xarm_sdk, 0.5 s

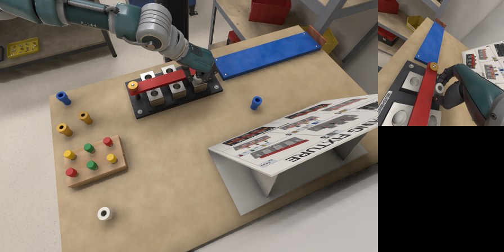R 382 -80 916, -1 2 -100, 21 98 2, 28, tips 14 25 124, 24 68 125, 6 68 125, -10 43 56, -22 42 51. Base. Camera 757 -259 1386, -43 17 -89, 37 93 0
arm.set_servo_cartesian([382.3, -79.6, 915.8, 179.0, -0.8, 168.2])
arm.set_gripper_position(247)
arm.move_thumb(14.3, 25.0, 123.9)
arm.move_index(23.7, 68.3, 125.2)
arm.move_middle(6.0, 67.6, 124.8)
arm.move_ring(-10.3, 43.1, 56.0)
arm.move_little(-22.1, 42.1, 50.9)
base.move(0.0, 0.0, 0.0)

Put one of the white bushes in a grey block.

arm.set_servo_cartesian([383.1, -78.4, 929.3, 179.0, -0.8, 168.1])
arm.set_gripper_position(327)
arm.move_thumb(14.3, 20.5, 123.9)
arm.move_index(23.7, 72.7, 125.3)
arm.move_middle(6.0, 73.9, 125.1)
arm.move_ring(-10.3, 40.8, 62.5)
arm.move_little(-21.1, 38.2, 57.9)
base.move(-0.2, 0.2, 0.0)
